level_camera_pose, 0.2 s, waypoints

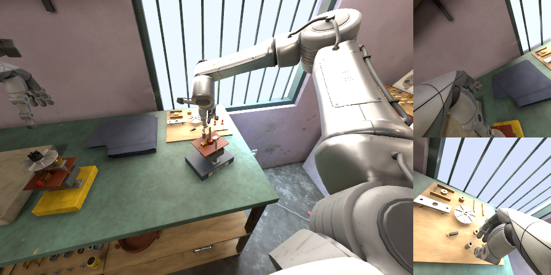R -3 426 597, 1 100 1, 21 -1 98, 18, tips 16 33 134, 25 68 135, 6 68 135, -11 43 71. L -445 221 364, 0 100 0, 46 0 -89, 104, tips 9 10 133, 25 -112 135, 6 -113 135, -11 -113 131. Base. Head -27 41. Camera 496, 0 65 76, 100 0 0
R499606399501600501521499598018t500500500i500500500m500500500r500500500 L389555341500600500546500411104t500500500i500500500m500500500r500500500 B500500500 E500500

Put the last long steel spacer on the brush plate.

R499607399501600501521499598018m500501500
